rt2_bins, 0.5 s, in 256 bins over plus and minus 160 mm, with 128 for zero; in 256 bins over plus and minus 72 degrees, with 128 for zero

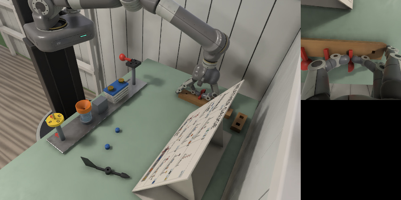R 716 367 25, -1 0 -100, -97 -26 0, 4, tips 0 -16 157, 30 104 172, 0 12 158, -30 103 173. Base. Camera 1083 -321 665, -53 51 -68, 67 74 4

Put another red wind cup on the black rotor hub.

0 125 126 156 128 128 133 255 128 130 128 128 128 128 128 126 128 128 130 127 128 128 128
